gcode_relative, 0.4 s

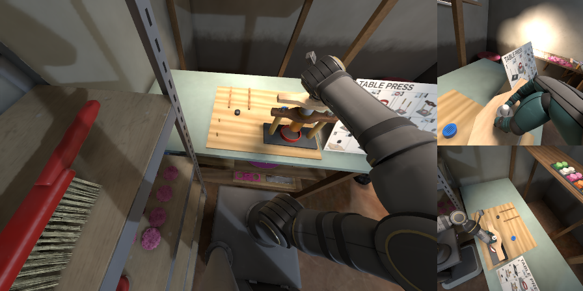R 442 -119 1051, 55 2 -84, 8 -100 3, 12, tips 14 21 105, 12 55 106, 6 37 55. Base. Camera 6 167 1393, 51 6 -86, 12 -99 0

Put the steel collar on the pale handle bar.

G91 G1 X0.4 Y-0.5 Z-0.1 A0.0 B0.0 C0.0 S16.8
M100 (thumb) -0.1 -6.8 1.1
M100 (index) -1.0 7.7 1.2
